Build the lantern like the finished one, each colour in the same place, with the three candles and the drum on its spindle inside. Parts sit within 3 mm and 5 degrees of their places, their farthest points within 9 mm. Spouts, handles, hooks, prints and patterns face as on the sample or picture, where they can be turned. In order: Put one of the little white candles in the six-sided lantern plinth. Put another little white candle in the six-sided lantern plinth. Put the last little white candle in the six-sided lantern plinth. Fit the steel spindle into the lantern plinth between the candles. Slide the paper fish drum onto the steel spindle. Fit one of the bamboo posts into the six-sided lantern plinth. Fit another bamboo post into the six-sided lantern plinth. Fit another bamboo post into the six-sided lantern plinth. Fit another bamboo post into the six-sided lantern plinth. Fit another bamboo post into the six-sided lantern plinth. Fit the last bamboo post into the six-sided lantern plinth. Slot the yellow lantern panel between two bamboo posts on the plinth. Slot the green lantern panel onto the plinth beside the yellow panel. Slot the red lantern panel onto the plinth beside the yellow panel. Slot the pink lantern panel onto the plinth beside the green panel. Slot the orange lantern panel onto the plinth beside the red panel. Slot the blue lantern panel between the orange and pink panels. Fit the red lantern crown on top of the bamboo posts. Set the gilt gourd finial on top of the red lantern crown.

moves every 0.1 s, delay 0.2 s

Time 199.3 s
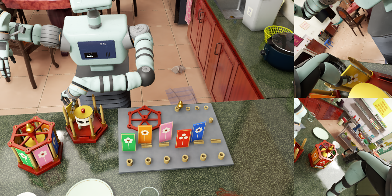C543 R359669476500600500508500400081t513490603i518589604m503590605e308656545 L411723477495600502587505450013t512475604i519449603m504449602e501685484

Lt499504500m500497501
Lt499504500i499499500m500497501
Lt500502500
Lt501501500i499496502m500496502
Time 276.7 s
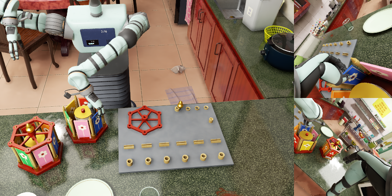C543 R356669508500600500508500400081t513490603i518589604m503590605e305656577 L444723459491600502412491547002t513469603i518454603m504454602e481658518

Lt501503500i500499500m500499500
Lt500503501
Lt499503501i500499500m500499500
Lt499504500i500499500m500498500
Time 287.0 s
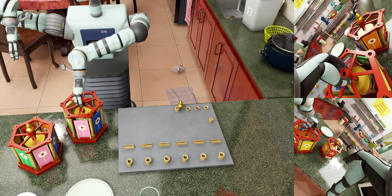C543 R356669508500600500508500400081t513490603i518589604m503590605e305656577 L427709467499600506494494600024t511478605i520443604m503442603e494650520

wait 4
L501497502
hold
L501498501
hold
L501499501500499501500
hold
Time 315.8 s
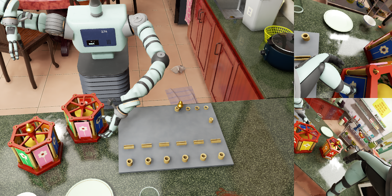C543 R356669508500600500508500400081t513490603i518589604m503590605e305656577 L449733450417547530490434575064t512499604i518423605m504423605e520690520

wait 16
L501498501
hold
hold
hold
hold
L501499501
hold
hold
L502498501
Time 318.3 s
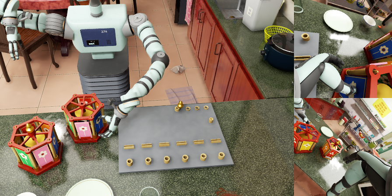C543 R356669508500600500508500400081t513490603i518589604m503590605e305656577 L449733450417547530490434575064t512499604i518423605m504423605e520690520

hold
hold
hold
hold
hold
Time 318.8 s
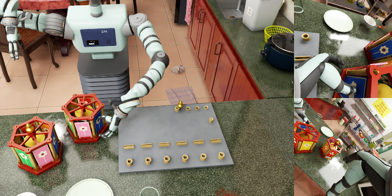C543 R356669508500600500508500400081t513490603i518589604m503590605e305656577 L449733450417547530490434575064t512499604i518423605m504423605e520690520

hold
hold
hold
L502498501
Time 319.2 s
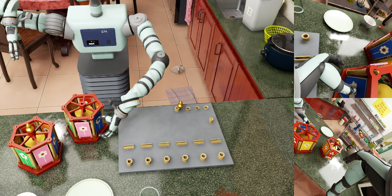C543 R356669508500600500508500400081t513490603i518589604m503590605e305656577 L449733450417547530490434575064t512499604i518423605m504423605e520690520

hold
hold
hold
L502498501
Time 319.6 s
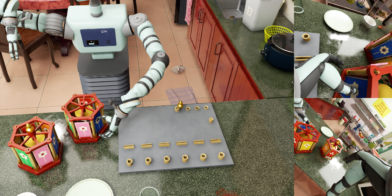C543 R356669508500600500508500400081t513490603i518589604m503590605e305656577 L450733450417547530490434575064t512499604i518423605m504423605e520690521

hold
L502499501
L503499500
L503498500
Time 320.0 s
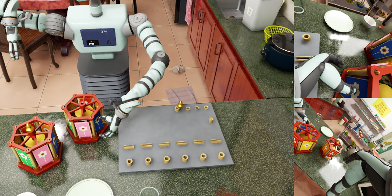C543 R356669508500600500508500400081t513490603i518589604m503590605e305656577 L450733450417547530490434575064t512499604i518423605m504423605e520690521

L503498501
L504498501
L504499500
L504499500
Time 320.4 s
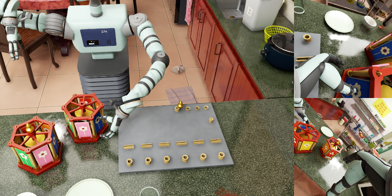C543 R356669508500600500508500400081t513490603i518589604m503590605e305656577 L451733449417546530490434575064t512499604i518423605m504423605e520691521

L503498500
hold
hold
hold
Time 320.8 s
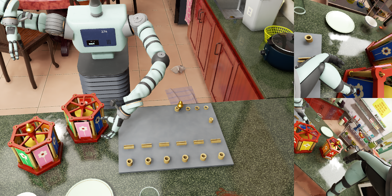C543 R356669508500600500508500400081t513490603i518589604m503590605e305656577 L452733449417547530490434575064t512499604i518423605m504423605e520691521

L506490499500498497500t500494500i500506500m500506500
L510479497500496494500t500488500i500511500m500511500
L511471498500495492500t500487500i500512500m500512500
L510467499500495490500t500488500i500512500m500512500
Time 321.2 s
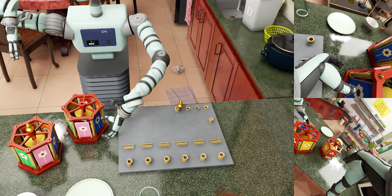C543 R356669508500600500508500400081t513490603i518589604m503590605e305656577 L454729448418550528485435574054t512494604i518428605m504428605e521687520

L505473501499495489500t500499500i500501500m500501500e497470497
L499481503499495489500t500497500i500502500m500501500
L496484504500494488500i500503500m500504500
L494486506501493487500t500496500i500505500m500505500
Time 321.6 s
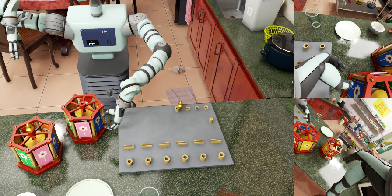C543 R356669508500600500508500400081t513490603i518589604m503590605e305656577 L457719447425563520469439573038t512486604i518436605m504435605e521674520

L492487506500493485500t500499500i500501500m499500500
L492487506499493485500t500495500i500503500m499500500
L492487507500492485500t501500500i500501500
L493487506500492484500t500497499i500503499m500503499
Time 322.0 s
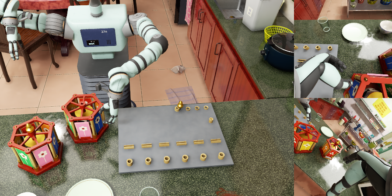C543 R356669508500600500508500400081t513490603i518589604m503590605e305656577 L454714449439578513449448568031t512483605i518439605m503438605e515663519

L492487506500493484500t500499500i500499500m500502500
L492487506500493485500t500499500i500499500
L492488506499493486500
L492489506499494488500t500501500
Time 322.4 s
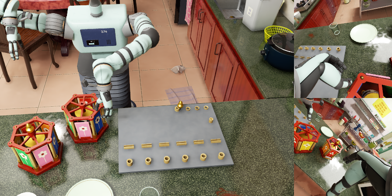C543 R356669508500600500508500400081t513490603i518589604m503590605e305656577 L451709451458590507430463561027t513480604i518441605m503440605e503655519

L492492506500495491500
L493495506500496492500
L494498506500497493500
L494500505500497493500
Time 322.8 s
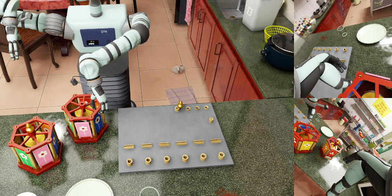C543 R356669508500600500508500400081t513490603i518589604m503590605e305656577 L447706453473596503420476555028t513481604i518440605m503440605e493651519

L494502504500496492500
L495504504499495491500
L495506504499494490500
L495507504500494488500
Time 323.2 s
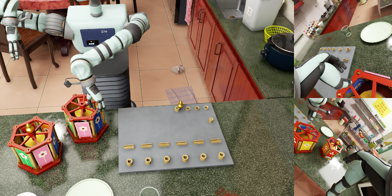C543 R356669508500600500508500400081t513490603i518589604m503590605e305656577 L445708454486599501414487549028t513481604i518440605m503440605e484652520

L495506504500495490500
L496505503500497493500
L499502503500498496500
hold
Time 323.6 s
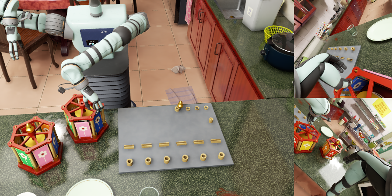C543 R356669508500600500508500400081t513490603i518589604m503590605e305656577 L443711455498600501410498544028t513481604i518440605m503440605e473657521

hold
hold
L501505501
L501512501499501500500
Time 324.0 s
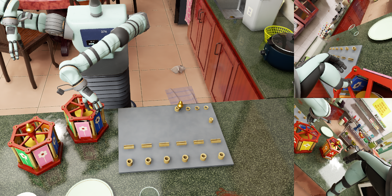C543 R356669508500600500508500400081t513490603i518589604m503590605e305656577 L443712455500600500410500543028t513481604i518440605m503440605e472657521

L502514502
L502513502
L502513501
L502513501
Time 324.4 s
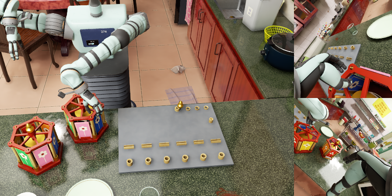C543 R356669508500600500508500400081t513490603i518589604m503590605e305656577 L443718455500600500410500544028t513481604i518440605m503440605e472660520

L501512502500501500500
L501510502
L501506502
hold
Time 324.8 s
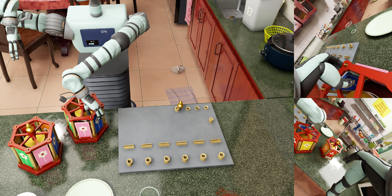C543 R356669508500600500508500400081t513490603i518589604m503590605e305656577 L443724455500600500410500544028t513481604i518440605m503440605e473663519

hold
hold
Lt500499500i501501500m500501500
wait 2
Lt500499500i500501500m500501500
Lt500499500i500501500m500501500
Li500501500m500501500
Lt500499500i500501500m500501500
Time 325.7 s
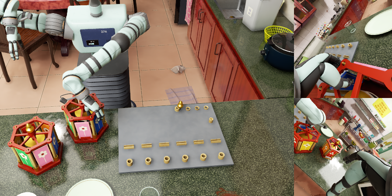C543 R356669508500600500508500400081t513490603i518589604m503590605e305656577 L443724455500600500410500544024t513480604i519443605m503443605e472664519

Li500501500m500501500
Lt500499500i500501500m500501500
Lt500499500i500501500m500501500
Li500501500m500501500
Lt500499500i500501500m500501500
Lt500498500i499502500m500503500
Lt500495500i499505500m500505500
Lm500505500
Lt500496500i500505500m500505500
Lt500496500i500504500
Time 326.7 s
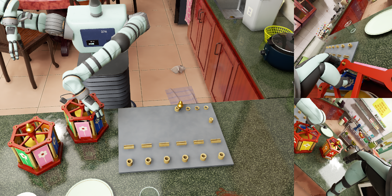C543 R356669508500600500508500400081t513490603i518589604m503590605e305656577 L443724455500600500410500544015t513475604i518447605m503448605e472664519

Lt500499500i500501500m501500500
Lt500496499i500503499m500501499
Lt499499500i500501500m500501500
Lt500498500i500502500m500501500
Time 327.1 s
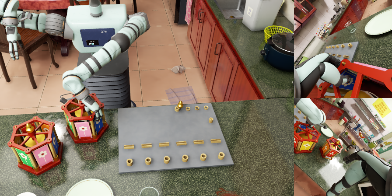C543 R356669508500600500508500400081t513490603i518589604m503590605e305656577 L443724455500600500410500544009t513472604i518451605m504450605e472664519

Lt500498500m500501500
Lt500499500i500499500m500499500
Li500499500
hold
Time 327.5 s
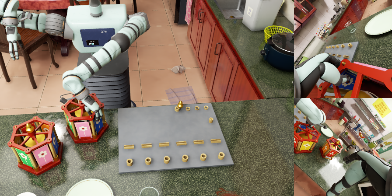C543 R356669508500600500508500400081t513490603i518589604m503590605e305656577 L443724455500600500410500544006t513470604i518452605m503451605e472664519

Lt500503500i500499500m500499500
Lm500499500
Lt500503500m500499500
Lt500504501i499499500m500499500
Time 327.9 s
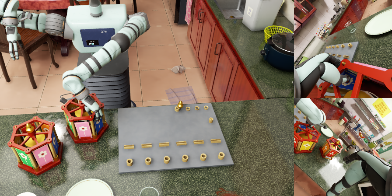C543 R356669508500600500508500400081t513490603i518589604m503590605e305656577 L443724455500600500410500544010t513472604i518451605m503450605e472664519

Lm500499500
Lt499504500i500499500m500499500
Li500499500m500499500
Li500499500m500499500
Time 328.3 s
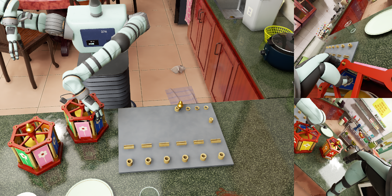C543 R356669508500600500508500400081t513490603i518589604m503590605e305656577 L443724455500600500410500544015t512476605i517450605m503449605e472664519

Lt499503500i500499500m500499500
Lt500503500i500499500m500499500
Lt500503500i500499500m500499500
Li500499500m500499500
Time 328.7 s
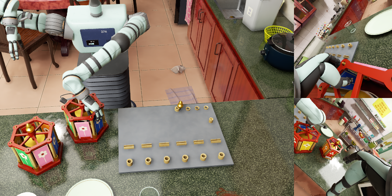C543 R356669508500600500508500400081t513490603i518589604m503590605e305656577 L443724455500600500410500544018t512479604i517449605m503448605e472664519

Li500499500m500499500
Li500499500m500499500
Lt501501500i501493500m500494500
L501497501t501506500i501488500m500489500
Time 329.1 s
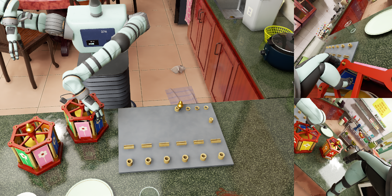C543 R356669508500600500508500400081t513490603i518589604m503590605e305656577 L443724455500600500410500544021t512480604i517447605m503446605e472664519

hold
L501496502
L501495502t500502500
L502494502
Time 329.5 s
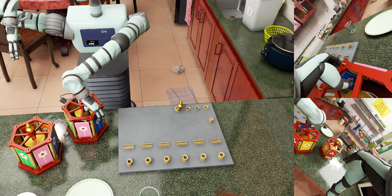C543 R356669508500600500508500400081t513490603i518589604m503590605e305656577 L443724455500600500410500544037t513486604i518436605m503436605e472663519

L502490502
L501483502
L501476502
L501470501
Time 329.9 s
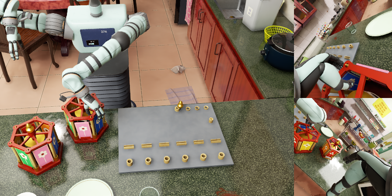C543 R356669508500600500508500400081t513490603i518589604m503590605e305656577 L443718455500600500410500544038t513486604i518436605m503436605e473661520

L500472501
L498480501500502500500
L495489500500505500500
L495495498499508500500
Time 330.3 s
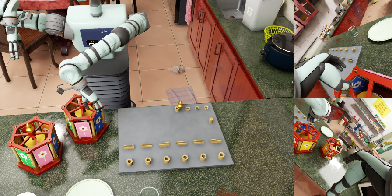C543 R356669508500600500508500400081t513490603i518589604m503590605e305656577 L442708455500600500411500546038t513486604i518436605m503436605e472656521

L495497499499509500500
L495498499500510500500
L494498499500511500500
L495499499500511500500
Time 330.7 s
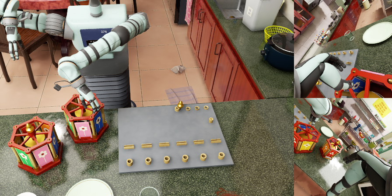C543 R356669508500600500508500400081t513490603i518589604m503590605e305656577 L439708453500600500419500559038t513486604i518436605m503436605e473655521

L496499499500511500500e502497501
L496498499500511500500e504498501
L495498500500511500500e506501500
L495499500500511500500
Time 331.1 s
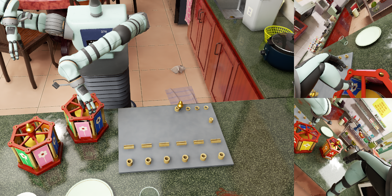C543 R356669508500600500508500400081t513490603i518589604m503590605e305656577 L436708453501600500431501572038t513486604i518436605m503436605e475654521

L496498499500511501500
L496498499500511501500
L496499499500511500500
L496498499500511500500
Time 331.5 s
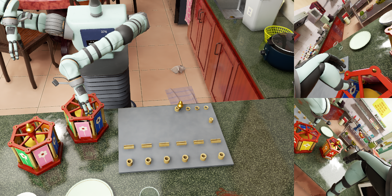C543 R356669508500600500508500400081t513490603i518589604m503590605e305656577 L434708452500600500444500583038t513486604i518436605m503436605e478654520

L496498500500512500500
L496499500499512500500
L496499499499511501500
L496498499500511501500
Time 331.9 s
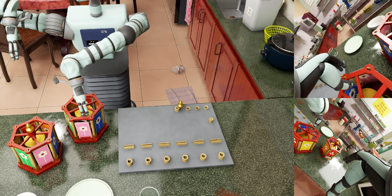C543 R356669508500600500508500400081t513490603i518589604m503590605e305656577 L432708451501600499458501591038t513486604i518436605m503436605e480654519

L495498499500511500500
L495499499500511500500
L495499499500511500500
L494498499500511500500
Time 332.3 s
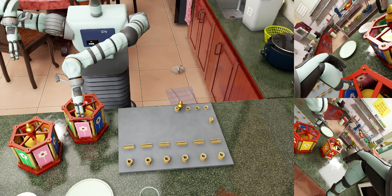C543 R356669508500600500508500400081t513490603i518589604m503590605e305656577 L429708450500600500474501597038t513486604i518436605m503436605e483656519

L495499499500510500500
L496500499500509500500
L496503499500506501500
L496508500500503501500
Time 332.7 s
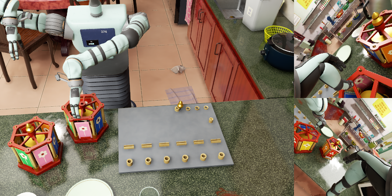C543 R356669508500600500508500400081t513490603i518589604m503590605e305656577 L426709448501600500491500600038t513486604i518436605m503436605e484658518

L497509500
L499505501500501500500
hold
hold
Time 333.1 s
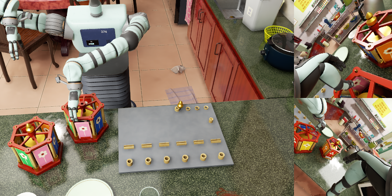C543 R356669508500600500508500400081t513490603i518589604m503590605e305656577 L425712448500600500493500600038t513486604i518436605m503436605e483660518

L502504501
L502511501
L501513501
L501512502
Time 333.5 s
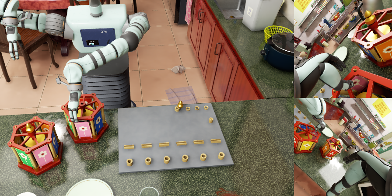C543 R356669508500600500508500400081t513490603i518589604m503590605e305656577 L425716448500600500493500600038t513486604i518436605m503436605e483662517

L501512502e498506500
L501512502e497505500
L501511503
L501509505
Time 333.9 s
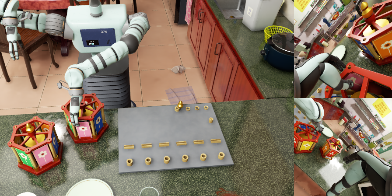C543 R356669508500600500508500400081t513490603i518589604m503590605e305656577 L425721448500600500493500600038t513486604i518436605m503436605e482664517

L501504504
hold
hold
Lt500496500i500502500m500503500
